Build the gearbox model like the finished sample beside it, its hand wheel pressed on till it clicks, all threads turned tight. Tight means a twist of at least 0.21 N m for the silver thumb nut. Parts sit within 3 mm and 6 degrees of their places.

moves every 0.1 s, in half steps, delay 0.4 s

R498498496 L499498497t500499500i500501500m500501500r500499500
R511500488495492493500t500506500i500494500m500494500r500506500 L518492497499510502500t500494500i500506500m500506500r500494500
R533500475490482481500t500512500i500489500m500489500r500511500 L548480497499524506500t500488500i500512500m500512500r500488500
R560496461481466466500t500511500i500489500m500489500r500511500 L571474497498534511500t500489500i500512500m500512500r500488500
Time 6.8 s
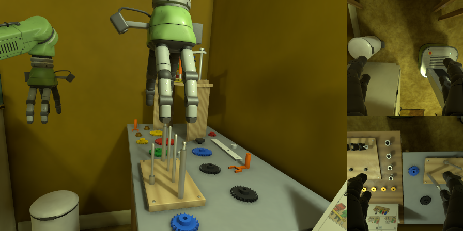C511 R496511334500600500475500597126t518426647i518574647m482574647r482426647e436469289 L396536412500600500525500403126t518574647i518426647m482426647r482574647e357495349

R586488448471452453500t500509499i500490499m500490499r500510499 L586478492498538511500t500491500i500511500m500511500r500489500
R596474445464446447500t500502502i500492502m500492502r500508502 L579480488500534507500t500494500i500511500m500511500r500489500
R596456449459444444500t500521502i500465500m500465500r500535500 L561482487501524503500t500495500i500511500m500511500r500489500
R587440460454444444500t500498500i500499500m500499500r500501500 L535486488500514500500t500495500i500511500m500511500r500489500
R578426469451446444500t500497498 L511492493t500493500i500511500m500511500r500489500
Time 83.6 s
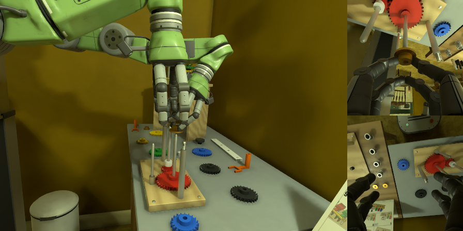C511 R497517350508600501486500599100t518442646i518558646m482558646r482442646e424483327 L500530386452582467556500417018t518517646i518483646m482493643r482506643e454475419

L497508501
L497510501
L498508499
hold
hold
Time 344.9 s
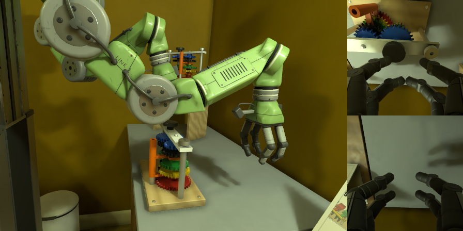C511 R560548378508600503469500595036t519474646i518526647m482526647r482474647e486511353 L499525414529595508472500596049t518533646i518468646m482491641r482511641e415497436

L492490526t500499500e501498498
Lm500499500r500501500e503500499
Lr500501500
hold
hold
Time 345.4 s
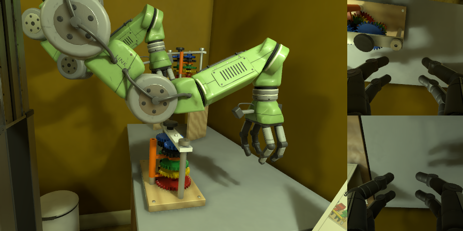C511 R560548378508600503469500595036t519474646i518526647m482526647r482474647e486510353 L493515433525597507469501595056t518536647i518464647m482466646r482534646e412495435

L497498498
hold
hold
hold
hold
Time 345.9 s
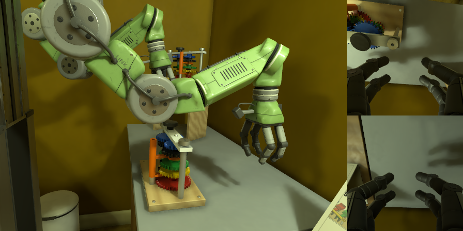C511 R560548378508600503469500595036t519474646i518526647m482526647r482474647e486510353 L493515434525597508468500595055t518536647i518464647m482465646r482535646e412495435

hold
hold
hold
hold
hold
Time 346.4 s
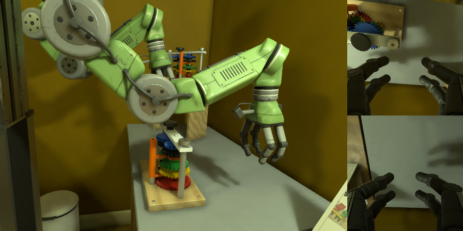C511 R560548378508600503469500595036t519474646i518526647m482526647r482474647e486510353 L493515434525597508468500595055t518536647i518464647m482465646r482535646e412495435

hold
hold
hold
hold
hold
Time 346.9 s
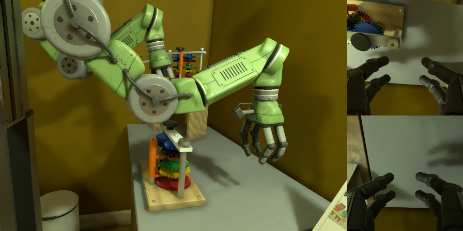C511 R560548378508600503469500595036t519474646i518526647m482526647r482474647e486510353 L493515434525597508468500595055t518536647i518464647m482465646r482535646e412495435

done
